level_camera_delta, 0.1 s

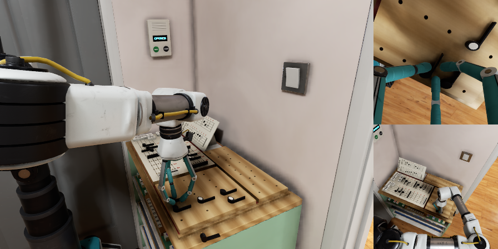R -53 429 547, 0 100 0, 41 0 -91, 17, tips 0 -15 199, 13 8 200, -13 8 199. Base. Camera 1249, -2 34 94, 100 5 0

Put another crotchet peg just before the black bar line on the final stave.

R501506501500500500500t500500500i500500500m500500500 B500500500
